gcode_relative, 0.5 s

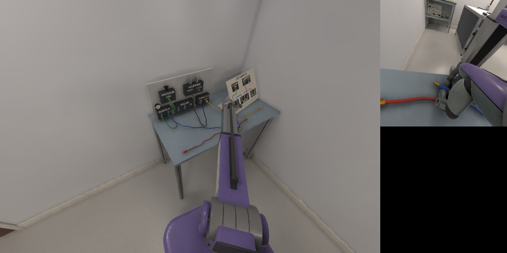R 570 -480 -5, 7 -40 -91, -96 21 -16, 0, tips 19 35 104, 19 58 102, 7 32 73, -8 28 66, -17 30 58. Base. Camera 31 140 775, 65 -26 -72, -37 -93 0

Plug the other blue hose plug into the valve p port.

G91 G1 X1.0 Y19.5 Z36.0 A-0.6 B2.9 C4.9 S0.4
M100 (thumb) -0.4 -2.7 3.0
M100 (index) -0.6 3.2 3.4
M100 (middle) 0.0 1.4 -2.8
M100 (ring) 0.2 1.3 -1.8
M100 (little) -0.3 1.0 -0.8
